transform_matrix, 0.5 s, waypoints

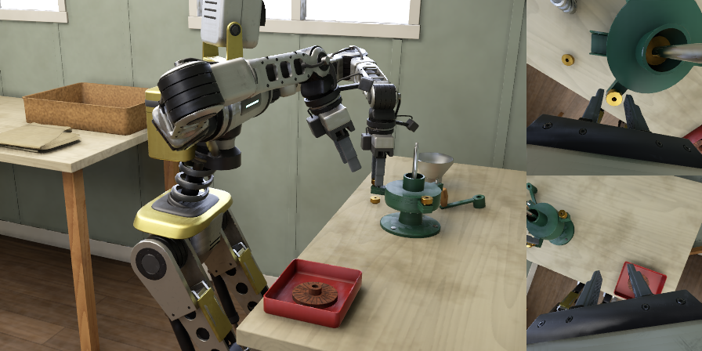R 379 -142 1064, 36 21 -91, 50 -86 0, 46. L 373 202 917, 0 0 -100, 37 -93 0, 36. Base. Camera 637 -1287 1425, -34 88 -32, 93 36 0
right matrix: 0.783 0.504 0.365 0.379 0.456 -0.864 0.215 -0.142 0.423 -0.002 -0.906 1.064; gripper: 0.046
left matrix: 0.928 0.372 -0.003 0.373 0.372 -0.928 0.000 0.202 -0.003 -0.001 -1.000 0.917; gripper: 0.036
base: 0.000 0.000 0.000

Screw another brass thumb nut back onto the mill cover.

right matrix: 0.783 0.504 0.365 0.378 0.456 -0.863 0.215 -0.141 0.423 -0.001 -0.906 1.063
left matrix: 0.103 0.995 -0.005 0.373 0.995 -0.103 0.004 0.202 0.004 -0.006 -1.000 0.917
